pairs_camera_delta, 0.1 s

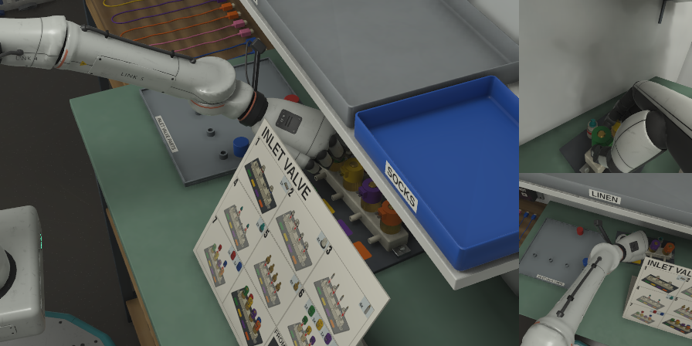R 144 -47 1591, 45 34 83, 79 28 -54, 15, tips 23 41 176, 22 91 178, 9 64 89, -14 60 79, -31 60 72. Base. Camera 1130, -3 -74 -68

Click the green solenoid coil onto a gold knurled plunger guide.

position x=+0 y=+10 z=+9 rotation rx=-0.2 ry=-0.2 rz=+0.3 grip=-14 thumb thumb_x=+2 thumb_y=+29 thumb_z=-10 index index_x=+5 index_y=-29 index_z=-10 middle middle_x=+0 middle_y=-1 middle_z=+0 ring ring_x=+0 ring_y=+0 ring_z=+0 little little_x=+1 little_y=+0 little_z=+0 | base forward=+0 left=+0 turn_left=+0.0
